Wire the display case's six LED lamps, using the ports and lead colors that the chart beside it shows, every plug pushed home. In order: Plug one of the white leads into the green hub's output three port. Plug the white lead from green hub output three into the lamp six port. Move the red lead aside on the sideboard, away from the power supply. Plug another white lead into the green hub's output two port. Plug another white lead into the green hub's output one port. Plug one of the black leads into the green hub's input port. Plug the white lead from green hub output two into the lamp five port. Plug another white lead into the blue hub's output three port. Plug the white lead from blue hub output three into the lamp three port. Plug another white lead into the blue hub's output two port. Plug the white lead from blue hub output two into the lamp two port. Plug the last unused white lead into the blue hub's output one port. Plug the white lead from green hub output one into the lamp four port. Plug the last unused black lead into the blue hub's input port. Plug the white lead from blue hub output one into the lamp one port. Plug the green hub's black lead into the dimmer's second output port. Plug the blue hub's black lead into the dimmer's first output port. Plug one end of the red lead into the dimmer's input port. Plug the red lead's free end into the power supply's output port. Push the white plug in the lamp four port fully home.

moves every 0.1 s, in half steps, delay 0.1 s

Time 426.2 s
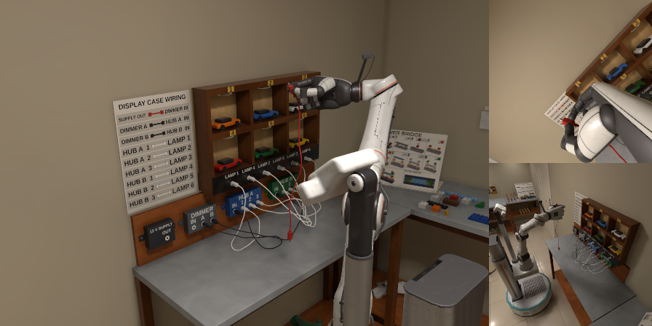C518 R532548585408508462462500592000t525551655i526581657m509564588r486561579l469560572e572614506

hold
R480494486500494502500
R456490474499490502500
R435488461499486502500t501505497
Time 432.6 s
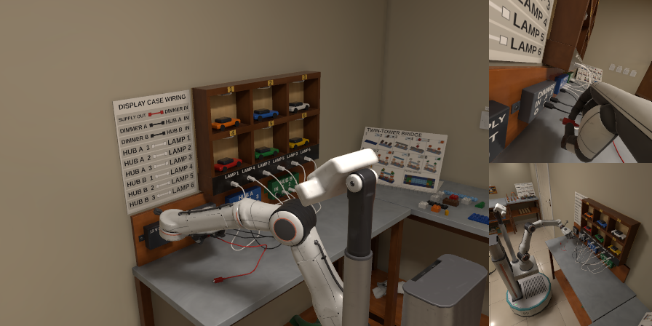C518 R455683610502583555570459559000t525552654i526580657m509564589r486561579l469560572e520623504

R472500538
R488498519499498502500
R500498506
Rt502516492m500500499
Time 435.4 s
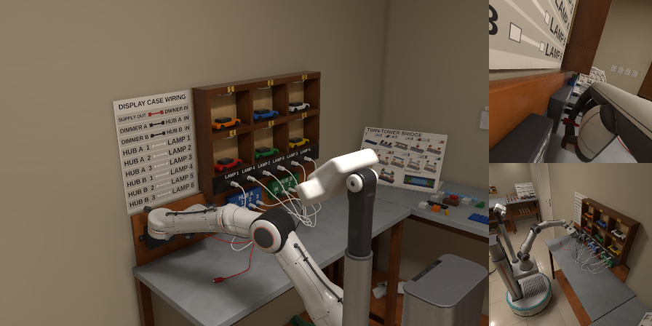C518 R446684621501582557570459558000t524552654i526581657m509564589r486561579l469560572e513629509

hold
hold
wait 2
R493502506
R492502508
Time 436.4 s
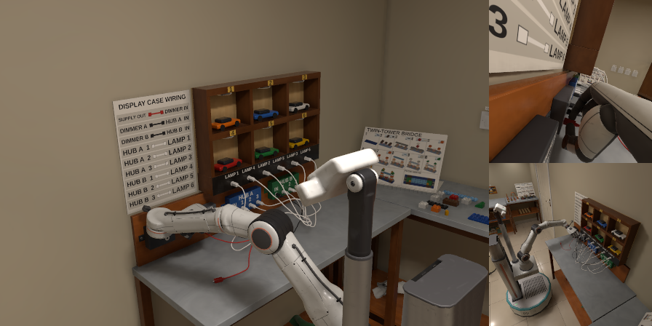C518 R445684622501582557571459558000t523552654i526581657m509564589r486561579l469560572e512630510

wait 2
R499500502t503508497i502491496
R502500501t501500500i500499500
R502500500t500499500i500501500
Rt500498500i500502500
Rt500498500i500502500
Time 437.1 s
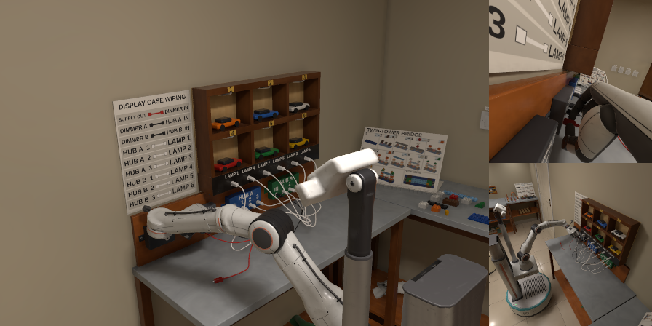C518 R445683622501582557570459558001t523551654i525582657m509564589r486561579l469560572e512630510

Rt500497500i500502500
R504498499t500497500i500503500
Rt500498500
Ri499502499m500499505r500498503l501498503
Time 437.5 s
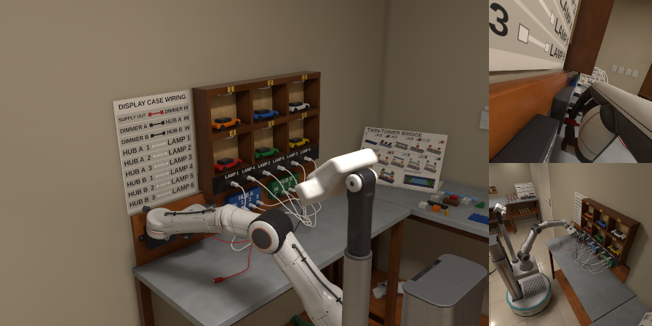C518 R445684622501582557570459558005t523548654i526585657m509564589r486561579l469560572e512630510

Rm500499508r500498505l500498505
R503496497t501500501m500499508r500495507l501497509
R512484481t501500500m500500509r500498508
R523470459498498500500m500500503r500500506l501500504
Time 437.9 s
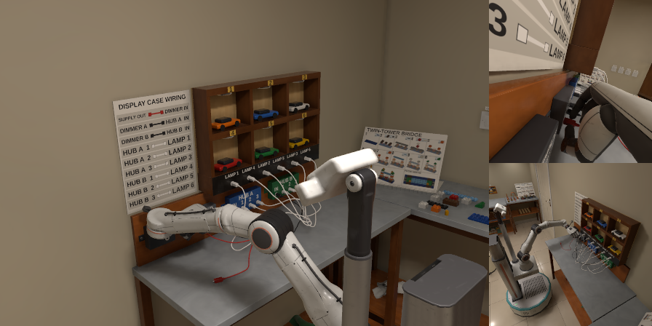C518 R446683621501582557570459558006t524547655i525587656m509562597r486557586l469557579e513629509

R535460440486488501500m500500503r500501505l500500502
R545460431471478501500m500500503r500500503l500500502
R552468436459468502500r500500503l501499503
R552480442453460503500m500500503r500500502
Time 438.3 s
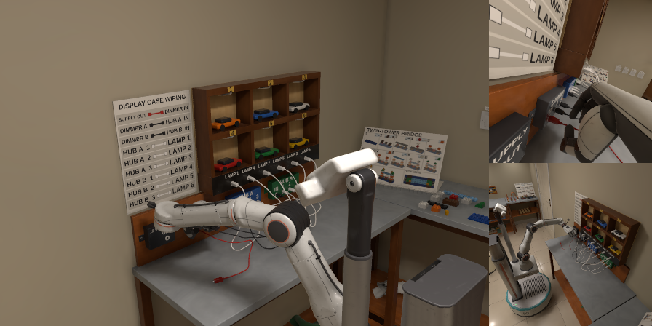C518 R453676608495589545562468571006t524547654i525587656m509562602r486557592l469556583e531617499

R547490449454458505500m500500503r500500502
R542496454459456508500
R539502457466456511500
R537506460470458512500
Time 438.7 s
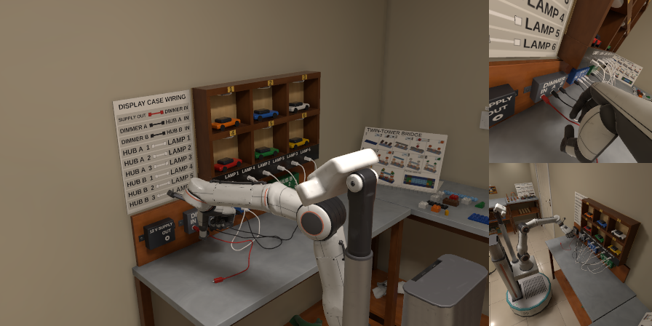C518 R462676595482598511536496593006t524547654i525587656m509562605r486557594l470556584e549611490

R534512463476458512500
R529516468481458513500
R525520469485462514500
R524522471487464515500
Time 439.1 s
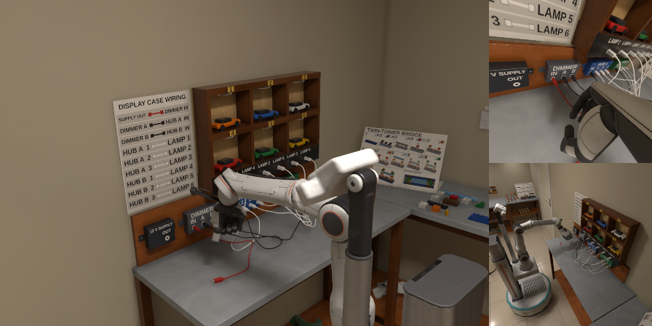C518 R468679586474596488504513599006t524547654i525587656m509562605r486557594l470556584e558609483

R522524474492466516500
R519524477496468516500
R517526475499470515500
R517528475499472515500
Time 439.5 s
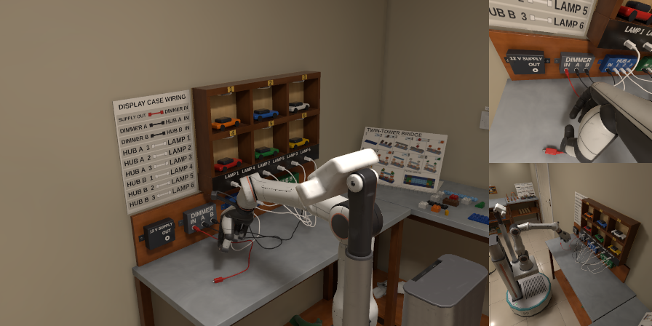C518 R472684579469592476477517596006t524547654i525587656m509562605r486557594l470556584e562609478

R517528477502474516500
R515528478504478516500
R513526478506480515500
R513526478508482515500
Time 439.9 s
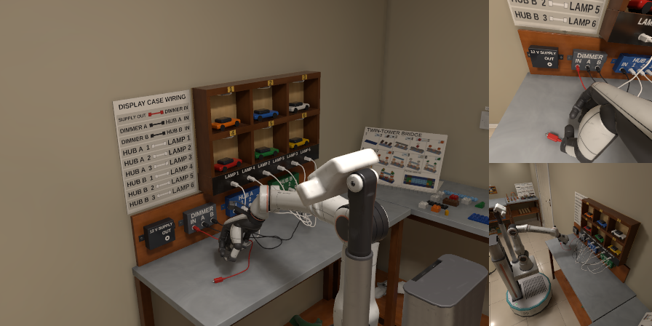C518 R474690574464589472457511590006t524547654i525587656m509562605r486557594l470556584e564610475

R512522481505486513500
R509516485505488511500
R506512490504492509500
R504510493503496505500
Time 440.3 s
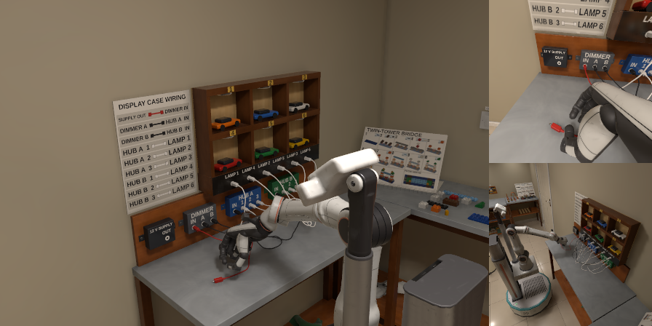C518 R476694570459587472447502585006t524547654i525587656m509562605r486557594l470556584e564610472

hold
hold
R502500500500500500500
hold
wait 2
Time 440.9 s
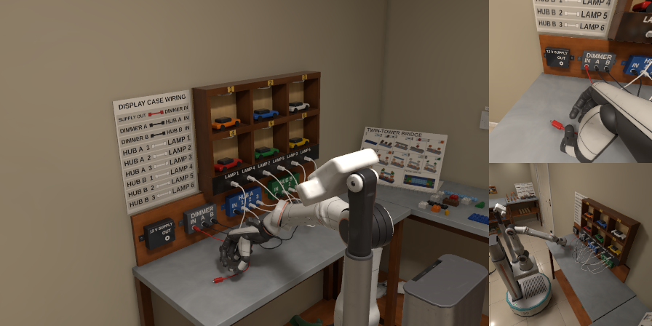C518 R477696570458587473446500584006t524547654i525587656m509562605r486557594l470556584e564610472

hold
hold
R500500498
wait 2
R500498500
hold
R495504497500504500500
R487514489500512500500
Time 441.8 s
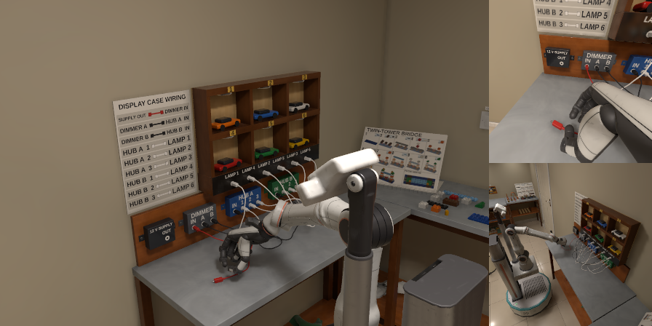C518 R476696570458587473447500585006t524547654i525587656m509562605r486557594l470556584e565610472

R479522481500520500500
R474526480500524500500
R479524482502520501500
R487522489
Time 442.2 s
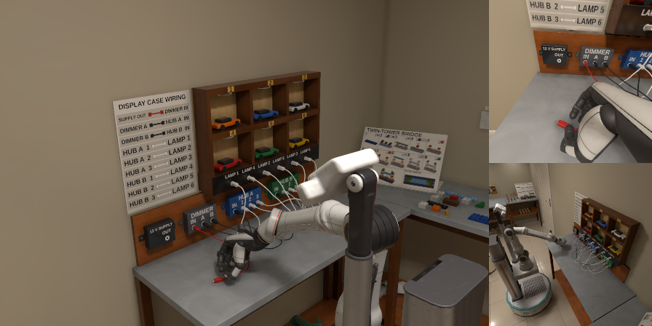C518 R471701566455587479459501591006t524547654i525587656m509562605r486557594l470556584e568610469

R495518495
R498514499
R500508500
hold
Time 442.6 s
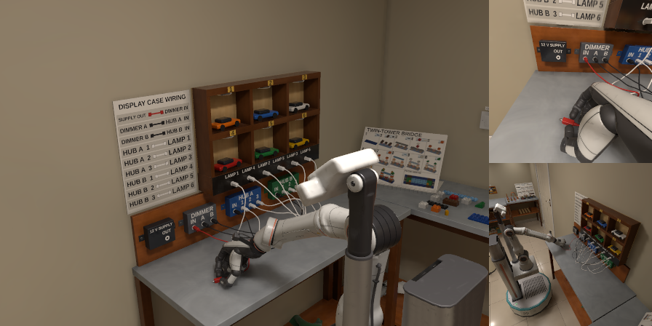C518 R470705565454586481461500592006t524547654i525587656m509562605r486557594l470556584e568610469

hold
hold
Rt500504500i501495500
hold
hold
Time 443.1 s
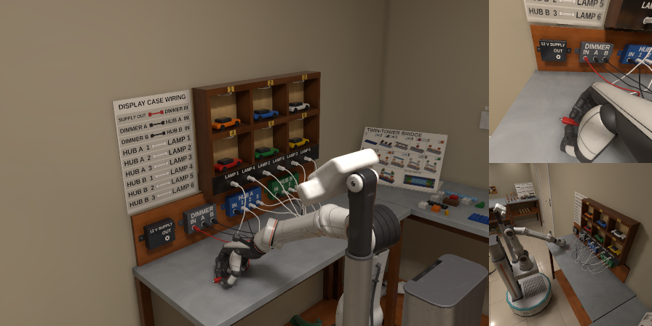C518 R470705565454587481461500592002t525550654i526584656m509562605r486557594l470556584e568610469

R500500500t499503500i500495500
Rt500499500i500498500
Rt501504498i501494497m500500497r500500497l500500498
Rt501510496i502490495m500499495r500500496l501500496
